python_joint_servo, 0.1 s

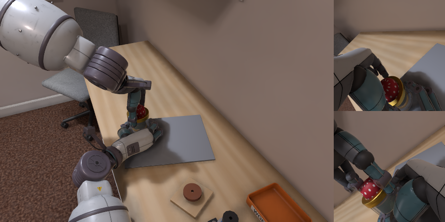R joints 84 -6 -73 92 -17 -61 139, 709 460 35, 33 89 -31, 94 -35 1, 61, tips 22 16 153, 30 97 154, 6 98 154. L joints 2 125 20 115 -110 69 -70, 710 467 87, 1 0 -100, -56 -83 0, 54, tips 21 -7 153, 21 -108 155, 8 -55 93. Torso joints 279. Camera 559 -123 570, 31 72 -63, 91 -42 -2
right.servo_j([1.458, -0.106, -1.278, 1.597, -0.292, -1.058, 2.427])
right.gripper.move(0.061)
right.move_thumb(0.022, 0.016, 0.153)
right.move_index(0.030, 0.097, 0.154)
right.move_middle(0.006, 0.098, 0.154)
left.servo_j([0.034, 2.189, 0.355, 2.010, -1.914, 1.208, -1.219])
left.gripper.move(0.054)
left.move_thumb(0.021, -0.007, 0.153)
left.move_index(0.021, -0.108, 0.155)
left.move_middle(0.008, -0.055, 0.093)
torso.move(0.279)

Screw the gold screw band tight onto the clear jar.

right.servo_j([1.459, -0.105, -1.280, 1.594, -0.293, -1.056, 2.426])
right.gripper.move(0.046)
right.move_thumb(0.021, 0.044, 0.149)
right.move_index(0.029, 0.080, 0.152)
right.move_middle(0.007, 0.087, 0.152)
left.servo_j([-0.044, 2.290, 0.400, 1.935, -1.752, 1.356, -0.964])
left.gripper.move(0.053)
left.move_middle(0.008, -0.054, 0.094)
